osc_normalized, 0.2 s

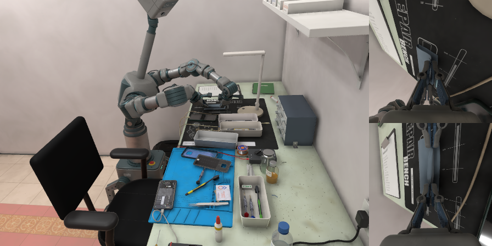R 492 74 29, 39 60 -69, 6 -77 -64, 2. L 599 74 28, -25 61 -75, 5 -77 -64, 2. Base. Camera 663 -1509 746, -18 87 -46, 98 16 -9

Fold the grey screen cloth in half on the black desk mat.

[-0.001, 0.002, 0.001, 0.000, 0.000, 0.000, 0.97, -0.001, 0.002, 0.001, 0.000, 0.000, 0.000, 0.99, 0.000, 0.000, 0.000]
